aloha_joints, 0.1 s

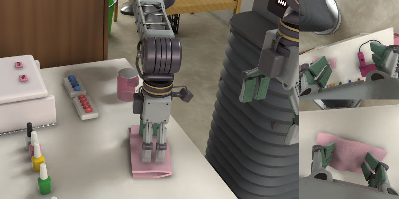R joints 69 10 -82 83 69 -91 92, 530 90 18, 1 0 -100, 34 94 1, 87. L joints 102 80 -88 126 -80 100 -133, 428 332 234, 0 0 -100, 0 100 0, 112. Torso joints 259. Camera 871 748 618, -37 -75 -54, -91 40 7
[1.782, 1.389, -1.538, 2.198, -1.399, 1.741, -2.316, 1.00, 1.212, 0.166, -1.439, 1.451, 1.197, -1.587, 1.609, 0.77, 0.259]

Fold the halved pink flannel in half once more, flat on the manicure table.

[1.781, 1.387, -1.539, 2.195, -1.400, 1.740, -2.318, 1.00, 1.206, 0.164, -1.443, 1.443, 1.193, -1.581, 1.604, 0.68, 0.259]
